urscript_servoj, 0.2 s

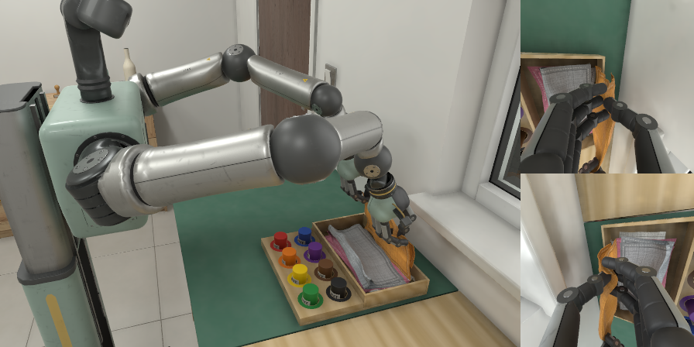R joints 113 34 -119 91 -59 -2 -33, 687 -220 142, 42 0 -91, -91 1 -42, 0, tips 0 -3 142, 23 2 144, 0 14 148, -23 2 144. L joints 108 -2 -114 67 -65 3 -20, 699 -35 150, 42 -1 -91, 91 -1 42, 0, tips 0 3 142, 23 -10 143, 0 -13 148, -23 -2 144. Torso joints 676. Base. Camera 166 -887 721, 23 86 -46, 96 -27 -2
servoj([1.9678, 0.5999, -2.0837, 1.5911, -1.0358, -0.0379, -0.5732]) # right
rq_move(255) # right
set_thumb([0.000, -0.003, 0.142]) # right
set_index([0.023, 0.002, 0.144]) # right
set_middle([0.000, 0.014, 0.148]) # right
set_ring([-0.023, 0.002, 0.144]) # right
servoj([1.8856, -0.0329, -1.9906, 1.1633, -1.1339, 0.0482, -0.3487]) # left
rq_move(255) # left
set_thumb([0.000, 0.003, 0.142]) # left
set_index([0.023, -0.010, 0.143]) # left
set_middle([0.000, -0.013, 0.148]) # left
set_ring([-0.023, -0.002, 0.144]) # left
set_torso([0.676])
set_base([0.000, 0.000, 0.0000])

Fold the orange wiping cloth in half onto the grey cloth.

rq_move(254) # right
set_thumb([0.000, 0.007, 0.137]) # right
set_middle([0.000, -0.001, 0.143]) # right
set_ring([-0.023, 0.001, 0.143]) # right
set_thumb([0.000, -0.007, 0.137]) # left
set_middle([0.000, 0.001, 0.143]) # left
set_ring([-0.023, 0.000, 0.143]) # left
set_base([0.000, 0.000, -0.0004])
